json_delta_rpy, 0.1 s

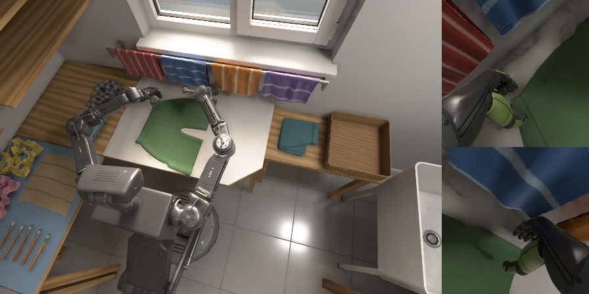R 699 -89 837, 1 1 -100, 100 0 1, 60, tips 15 10 125, 21 84 125, 4 84 125, -12 85 122, -27 86 109. L 623 211 829, 0 0 -100, -100 0 0, 60, tips 15 -10 124, 21 -84 125, 4 -85 125, -12 -85 122, -28 -86 109. Base. Camera 8 -409 1887, 36 16 -92, 25 -97 -7

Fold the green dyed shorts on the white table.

{"right": {"position": {"x": -0.3, "y": 0.0, "z": -2.0}}, "left": {"position": {"x": 0.0, "y": 0.9, "z": -1.7}}}
